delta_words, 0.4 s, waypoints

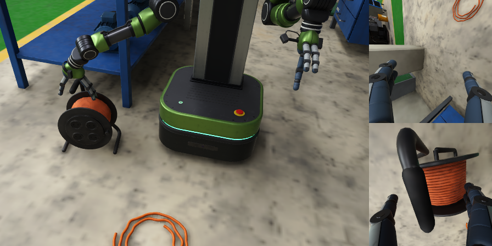R -418 755 1139, 0 100 -1, 100 0 -8, 126, tips 0 -76 146, 12 74 147, -12 74 147. L 383 428 805, -16 64 -75, 13 77 63, 126, tips 0 75 145, 12 -74 147, -12 -74 147. Camera 1042, 4 61 79, 100 -7 0

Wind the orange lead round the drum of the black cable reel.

R right 3 up 63 near 26 ccw 4 close 5t500509500i500492500m500491500 L right 0
